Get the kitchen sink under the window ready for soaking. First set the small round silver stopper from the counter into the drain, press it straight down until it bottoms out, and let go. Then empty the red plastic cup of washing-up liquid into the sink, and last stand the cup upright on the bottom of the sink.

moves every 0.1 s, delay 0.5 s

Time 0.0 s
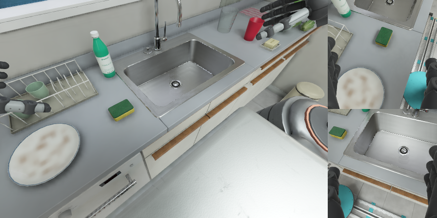C552 R574544362430561538547500588126t500425645i523574647m500574647r477574647e639566285 L426550300535568564584507446126t500576645i523426647m500426647r477426647e359570229 E462552

hold
R500498500 L500498500
R500492500e500492500 L500492500e500492500
R500485500e500484499 L500485500e500485499
R500479500e500479499 L500479500e500479500
R500475499e500477502 L500475499e500476502
R500475500e500477503 L500475500e500476502
R500478501e500479501 L500478500e500478501
R500480500e500481500 L500480500e500480500
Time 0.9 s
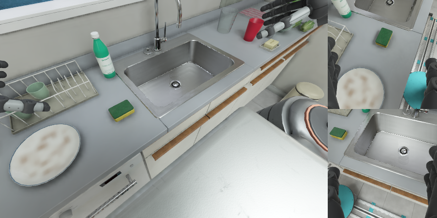C553 R574544362430561538547500588126t500425645i523574647m500574647r477574647e639567285 L426549300535568564584507446126t500576645i523426647m500426647r477426647e359570229 E462553

R500481500e500481500 L500481500e500481500
R500482500e500481499 L500481500e500481500
R500481500e500481500 L500481500e500481500
R500482500e500482500 L500482500e500482500
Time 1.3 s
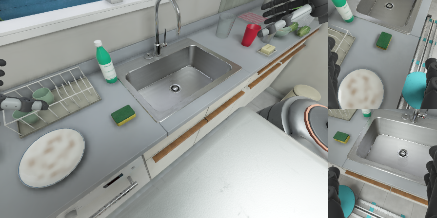C552 R574543362430561538547500588126t500425645i523574647m500574647r477574647e639566286 L426548301535568564584507446126t500576645i523426647m500426647r477426647e359569230 E462552

R500483500e500483500 L500483500e500483500
R500484500e500484499 L500484500e500484499
R500488500e500485496 L500488500e500487497
hold
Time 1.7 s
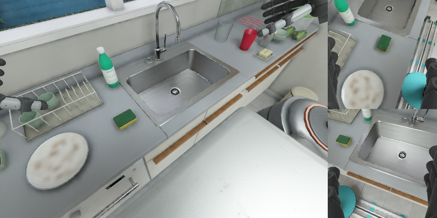C552 R574543362430561538547500588126t500425645i523574647m500574647r477574647e639566286 L426548300535568564584507446126t500576645i523426647m500426647r477426647e359569230 E462552

hold
hold
hold
hold
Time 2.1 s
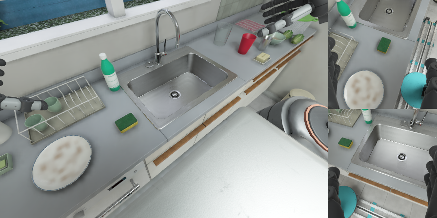C552 R574543362430561538547500588126t500425645i523574647m500574647r477574647e639566286 L426548300535568564584507446126t500576645i523426647m500426647r477426647e359569230 E462552

E503500
E521497
E552493
E583488
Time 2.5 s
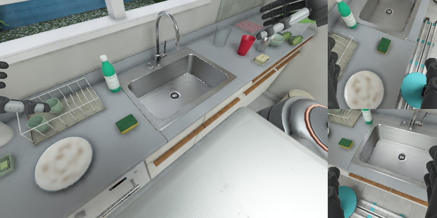C552 R574544362430561538547500588126t500425645i523574647m500574647r477574647e639566285 L426550300535568564584507446126t500576645i523426647m500426647r477426647e359570229 E462552

E601486
E599486
E576490
hold
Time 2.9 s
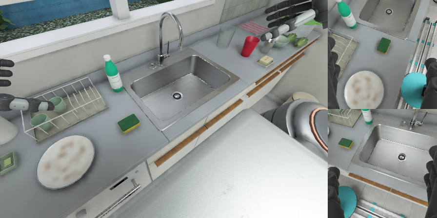C552 R580544359432561541551500586126t500425645i523574647m500574647r477574647e641566278 L429550304538568562581507442126t500576645i523426647m500426647r477426647e359570236 E465552

hold
hold
hold
hold
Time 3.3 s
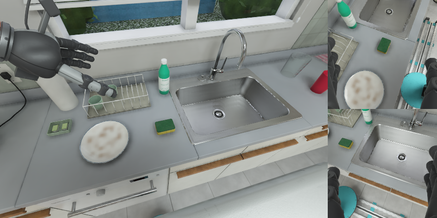C549 R623545316454561564581500559126t500425645i523574647m500574647r477574647e648567217 L463551324560568542552507415126t500576645i523426647m500426647r477426647e372571290 E488549

hold
hold
B500498499
B500492497
B500483494
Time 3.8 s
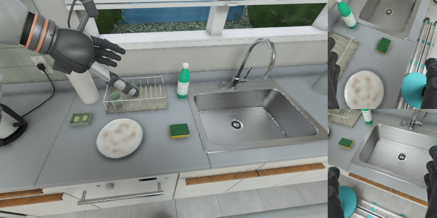C548 R631546302461561569587500550126t500425645i523574647m500574647r477574647e646567202 L473551327564568536543507410126t500576645i523426647m500426647r477426647e379571302 E494548

B500473490
B500464486
B501455482
B502448480
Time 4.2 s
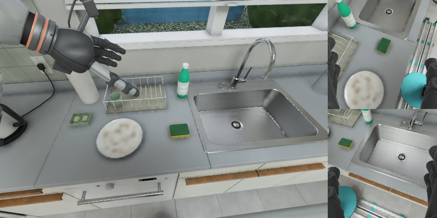C548 R632545302461561569587500550126t500425645i523574647m500574647r477574647e646567202 L474551327564568536543507410126t500576645i523426647m500426647r477426647e379571302 E494548

B502443478
B503439476
B505436474
B507433474
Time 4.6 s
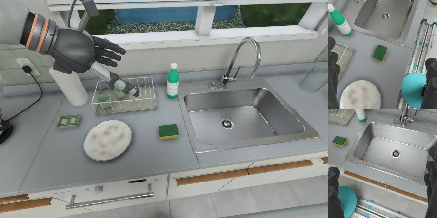C548 R632545302461561569587500550126t500425645i523574647m500574647r477574647e644567202 L474551327564568536543507410126t500576645i523426647m500426647r477426647e376571301 E494548

B508433474
B509434474
B510437474
B511440475
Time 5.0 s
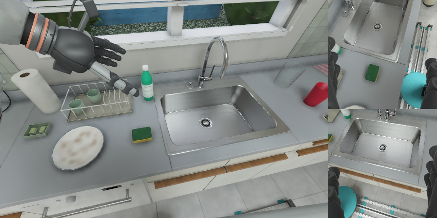C548 R632546302461561569587500550126t500425645i523574647m500574647r477574647e643567202 L473551327564568536543507410126t500576645i523426647m500426647r477426647e375571301 E494548

B511445478
B510451480
B510459483
B509466486
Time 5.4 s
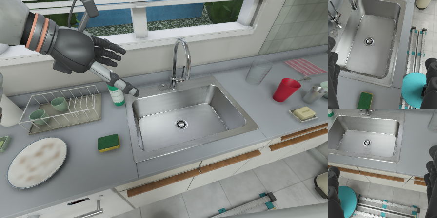C548 R631546302461561569587500550126t500425645i523574647m500574647r477574647e642567202 L473551327564568536543507410126t500576645i523426647m500426647r477426647e374571300 E494548

B506474489
B505483493
B503493497
hold
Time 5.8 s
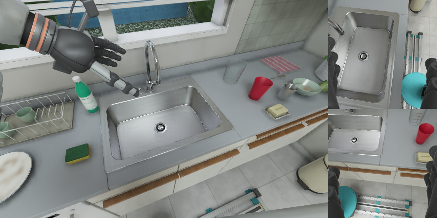C548 R631546302460561569587500550126t500425645i523574647m500574647r477574647e643567201 L473551327564568536543507410126t500576645i523426647m500426647r477426647e375571300 E494548

hold
hold
hold
hold
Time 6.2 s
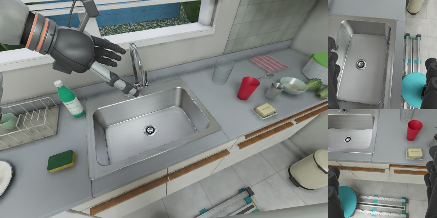C548 R631546302460561569587500550126t500425645i523574647m500574647r477574647e645567201 L473551327564568536543507410126t500576645i523426647m500426647r477426647e377571302 E494548

hold
hold
hold
hold
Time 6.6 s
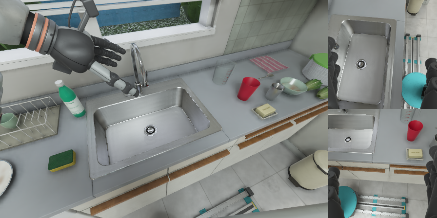C548 R632545302461561569587500550126t500425645i523574647m500574647r477574647e647567202 L474551327564568536543507410126t500576645i523426647m500426647r477426647e379571303 E494548

hold
Li500497499r500497499
Li500489495r500489495
Li500480489r500480489
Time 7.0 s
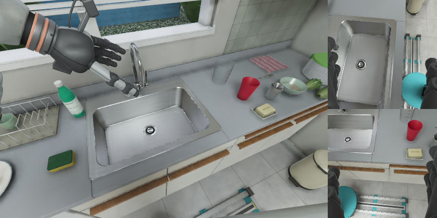C548 R631546302461561569587500550126t500425645i523574647m500574647r477574647e646567201 L473551327564568536543507410126t500576645i523426647m500426647r477426647e379571302 E494548

Li500481489r500481489
Li500484489r500484489
Li500489491r500489491
hold
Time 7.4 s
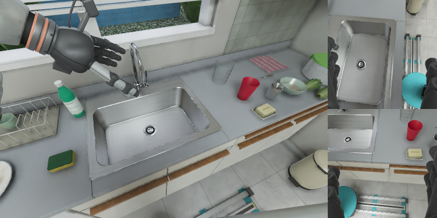C548 R631546302461561569587500550126t500425645i523574647m500574647r477574647e646567201 L473551327564568536543507410126t500576645i523424646m500426647r477424646e378571302 E494548

hold
L497506505500498500500t500499500m500501500
L494513512500496500500t500493500m500507500
L489522521501492499500t500488500m500512500
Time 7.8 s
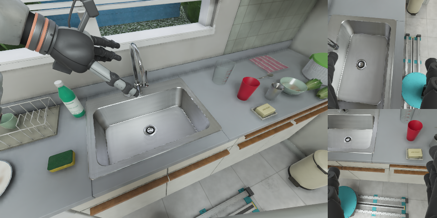C548 R631546302461561569587500550126t500425645i523574647m500574647r477574647e646567202 L473551327564568536543507410126t500576645i523402633m500426647r477402633e379571303 E494548

L485530529501489499500t500489500m500511500
L482536534501488499500t500491499m500511499
L481538537501487498500t500493500m500511500
L481539537501486498500t500494500m500511500
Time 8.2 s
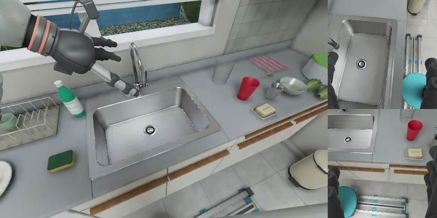C548 R631546302461561569587500550126t500425645i523574647m500574647r477574647e646567202 L473553329563568537544507411126t500575645i523398629m500427647r477398629e378572302 E494548

L482540538501485499500t500494500m500512500
L482540538501485499500t500493499m500512500
L481539538501485499500t500492499m500512500
L481539538501485499500t500492500m500512500
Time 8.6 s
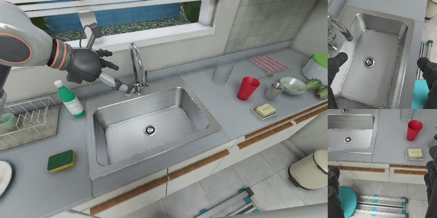C548 R631546302461561569587500550126t500425645i523574647m500574647r477574647e646567201 L466566342558567547558507419102t500562645i523397629m500442647r477397629e373580295 E494548

L481539538501485499500t500491500m500512500e505520492
L482539538501485498500t500491500m500512500
L483539538501485499500t500490500m500505500
L483539539501486499500t500491500m500505500
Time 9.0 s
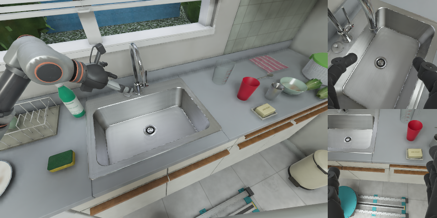C548 R631546302461561569587500550126t500425645i523574647m500574647r477574647e646567202 L458584359548565559574506433080t500555645i523397629m500456647r477397629e370589288 E494548

L484539540500486499500t500489500
L485538541499486500500t500488500
L486537542498486500500t500492500
L487537543497487500500t500495499i500502502m500510498r500502502
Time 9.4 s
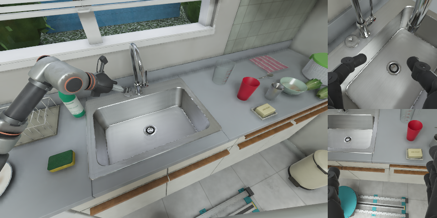C548 R631546302461561569587500550126t500425645i523574647m500574647r477574647e646567202 L449601376535564568587505451057t500545645i523397629m500470647r477397629e372597285 E494548

L489536543496488501500t500498500i500500501m500501500r500500501
L492533542494489502500t500496499m500503499e536499526
L494529539494490502500t500497500m500496501
L497521530495492501500
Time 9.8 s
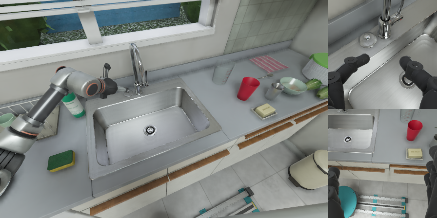C548 R631546302461561569587500550126t500425645i523574647m500574647r477574647e646567202 L442618394521565573595504469042t500534645i523397629m500473647r477397629e379602287 E494548

L499512520496495501500i500498498r500498498
L499505510
L500500503500499500500
hold
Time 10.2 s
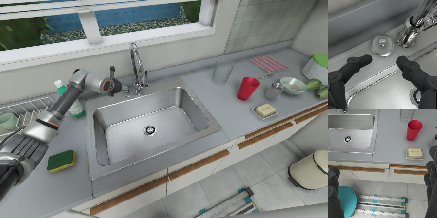C548 R631546302461561569587500550126t500425645i523574647m500574647r477574647e646567202 L437634412508571570599503485034t500530645i523398630m500477646r477398630e392603296 E494548

hold
hold
hold
L503506504500499500500
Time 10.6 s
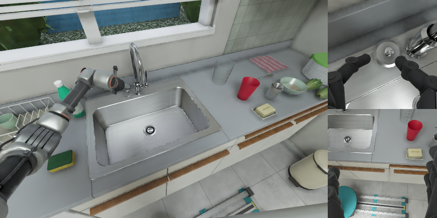C548 R631546302461561569587500550126t500425645i523574647m500574647r477574647e646567201 L436639419503574567600504491036t500528645i523399631m500475647r477399631e401600303 E494548

L505513509
L507519512500499500500
L508522513
L506520510500499500500e515493509
L503515506t500498500i500498498m500503500r500498498e509493507
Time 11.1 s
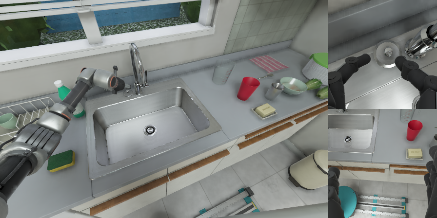C548 R631546302461561569587500550126t500425645i523574647m500574647r477574647e646567201 L436639419503574567600503491036t500528645i523399631m500475647r477399631e401599303 E494548

L500511503i500499499m500504499r500499499
L500509501t500491498i500501500m500514496r500501500
L500505501t500499500i500498498m500501500r500498498
Lt500494499i500499499m500508498r500499499
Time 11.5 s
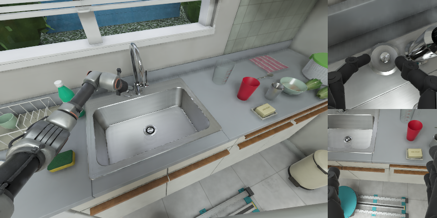C548 R631546302461561569587500550126t500425645i523574647m500574647r477574647e646567201 L439646424503574567600503493036t500528645i523399631m500475647r477399631e408599306 E494548

Lt500501501i500496496m500495502r500496496
Lt500499501m500500501
Lt500497501m500502502
Lt500496500m500504500
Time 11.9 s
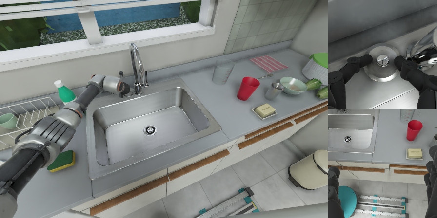C548 R631546302461561569587500550126t500425645i523574647m500574647r477574647e646567202 L440652426502574567600503493028t500525644i523400632m500480646r477400632e411597308 E494548

Lt500495500m500505500
Lt500499500m500506500
Lt500496499m500507498
Lt500487495i500498499m500520491r500498498
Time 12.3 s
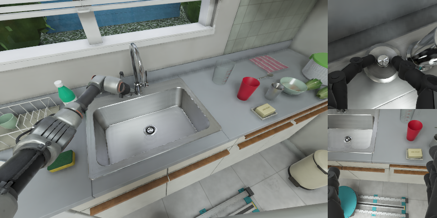C548 R631546302461561569587500550126t500425645i523574647m500574647r477574647e646567201 L440652426502574567600503493024t500523645i523402633m500481646r477402633e412597308 E494548

Lt500479491i500501501m500530483r500501501
Lt500477489i500505504m500531481r500504503
Lt500477489i500507505m500532482r500505504
L500500500i500507505r500505504
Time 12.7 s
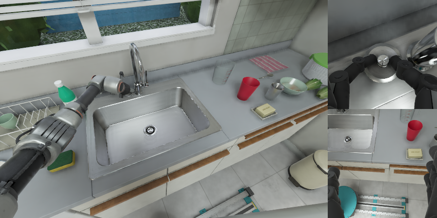C548 R631546302461561569587500550126t500425645i523574647m500574647r477574647e646567201 L440652426502574567600503493018t500520645i523402633m500484647r477402633e412597308 E494548

Lr500505503
Li500506504
L500499500r500503502
L500495500r500505503
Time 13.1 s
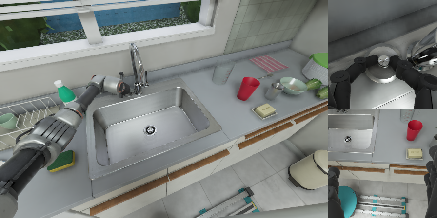C548 R631546302461561569587500550126t500425645i523574647m500574647r477574647e646567201 L440652426502574567600503493014t500519645i523403634m500487646r477404635e412597308 E494548

L500489498
L502483494500501500500
L506480487500502500500
L512486475501503500500r500502501
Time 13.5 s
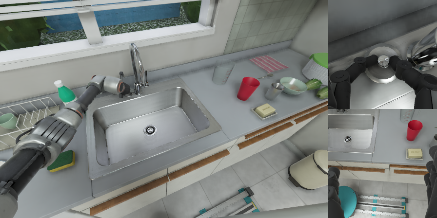C548 R631546302461561569587500550126t500425645i523574647m500574647r477574647e646567201 L440652426502574567600503493013t500518644i523410639m500487646r477411640e412597308 E494548

L516493465502505500500
L519498458502506500500
L521501454502507500500r500502501e477520474
L521502453502507499500e480520474
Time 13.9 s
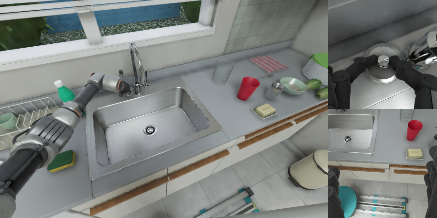C548 R631546302461561569587500550126t500425645i523574647m500574647r477574647e646567201 L440648425502574567600503493013t500518644i523414642m500487646r477415642e409597308 E494548

L522503454501507499500e483516476
L523507456501508499500e487514478
L525514459501509500500
L526524467500510500500
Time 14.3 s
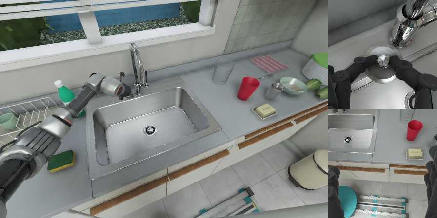C548 R631546302460561569587500550126t500425645i523574647m500574647r477574647e646567201 L447644411506572569599504487013t500518644i523414642m500487646r477417643e398603300 E494548

L526533477499511500500
L525541488497511501500
L522545498497511501500
L518547503497510501500
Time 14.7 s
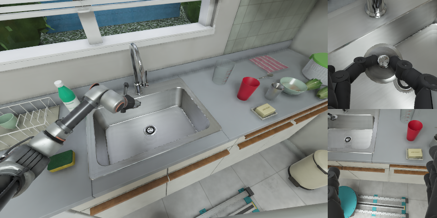C548 R631546302461561569587500550126t500425645i523574647m500574647r477574647e646567201 L456645391514570570597504476013t500518644i523414642m500487646r477418644e391610289 E494548

L514548503497508501500
L509546502498505500500
L505543501499503500500
L502534501
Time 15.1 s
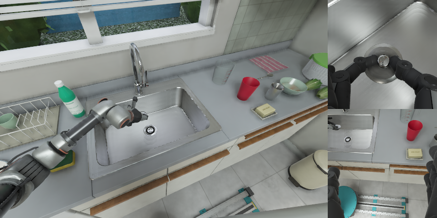C548 R631546302461561569587500550126t500425645i523574647m500574647r477574647e646567202 L468659380524571566592504462013t500518644i523414642m500487646r477418644e392616285 E494548

L501522500
L500510500
L500503500
hold
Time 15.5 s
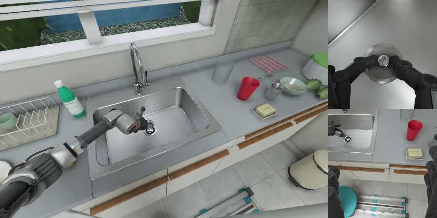C548 R631546302461561569587500550126t500425645i523574647m500574647r477574647e646567201 L474680381531574560587504451013t500518644i523414642m500487646r477418644e400618286 E494548

hold
L501503501
L501507501
L501508501
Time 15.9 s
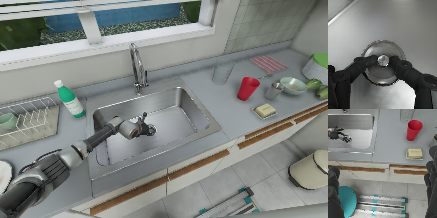C548 R631546302461561569587500550126t500425645i523574647m500574647r477574647e646567201 L475690381531574559586504450013t500518644i523414642m500487646r477418644e404620287 E494548

L501508501
L500508500
L500507500
L500506500
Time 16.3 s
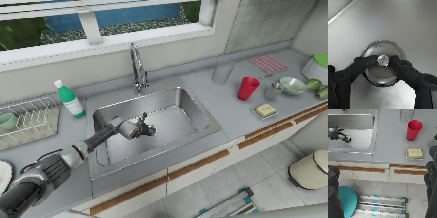C548 R631546302461561569587500550126t500425645i523574647m500574647r477574647e646567201 L475691381531574559586504450013t500518644i523414642m500487646r477418644e405621287 E494548

L500504500t500483493m500524488r500501500
Lt500494498m500509497
L500501500t500501500m500500501r500499500
L500500500t500502500m500499500r500499500
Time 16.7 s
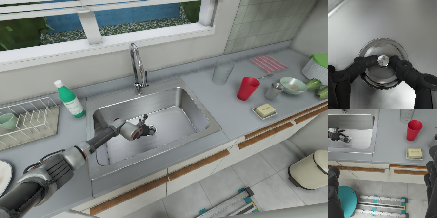C548 R631546302461561569587500550126t500425645i523574647m500574647r477574647e646567201 L475695381531574559586504450013t500518644i523414642m500487646r477418644e407621287 E494548

L500499500t500502500m500499499
L500497500t500502500m500499499
L500494500t500503500m500498500
L500489500t500502500m500498500
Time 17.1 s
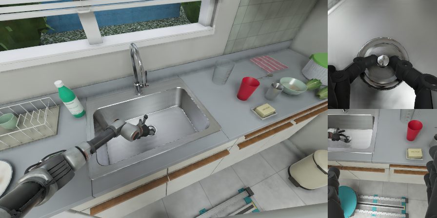C548 R631546302461561569587500550126t500425645i523574647m500574647r477574647e646567202 L475696382532574559586504450015t500519644i523414642m500486646r477419644e408621287 E494548

L499487499t500498500i500483487m500502500r500479485
L499488499t500496500m500504500
L499490499r500484488
L500493499t500496500m500504500
